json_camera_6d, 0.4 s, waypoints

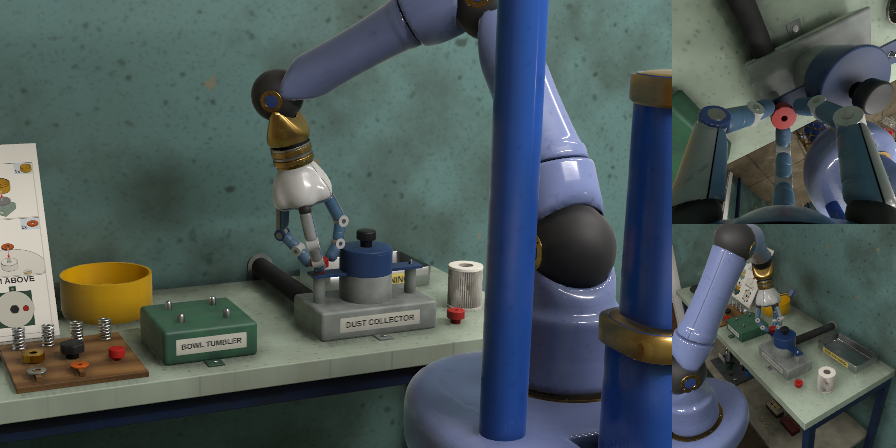R -25 50 1655, 23 92 32, 86 -4 -50, 25, tips 0 -20 145, 18 9 145, -19 10 145. Base. Camera 521, 1 -98 -22
{"arm": {"position": [-0.025, 0.050, 1.655], "rotation": [0.451, -0.387, 0.804, 0.863, -0.040, -0.504], "gripper": 0.025, "thumb": [0.000, -0.020, 0.145], "index": [0.018, 0.009, 0.145], "middle": [-0.019, 0.010, 0.145]}, "base": [0.000, 0.000, 0.000]}

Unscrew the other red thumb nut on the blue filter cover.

{"arm": {"position": [-0.026, 0.048, 1.653], "rotation": [0.705, -0.383, 0.596, 0.670, 0.087, -0.737], "gripper": 0.026, "thumb": [0.000, -0.020, 0.145], "index": [0.019, 0.010, 0.145], "middle": [-0.019, 0.010, 0.145]}, "base": [0.000, 0.000, 0.000]}
